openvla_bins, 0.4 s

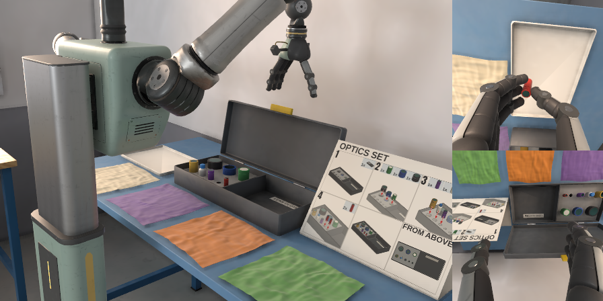R 199 -185 1389, -2 95 30, -69 -23 69, 126, tips 0 -75 145, 23 74 147, 0 74 147, -23 74 147. L -338 -77 1937, -2 95 30, 76 -18 63, 11, tips 0 14 144, 23 -8 145, 0 -16 147, -23 -12 145. Base. Camera 647, 2 -95 -30

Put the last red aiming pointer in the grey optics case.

128 128 128 128 128 128 255 128 128 128 128 128 128 128 128 128 128 128 128 167 133 86 127 127 128 0 128 128 128 128 128 128 128 128 128 128 128 128 128 128 128
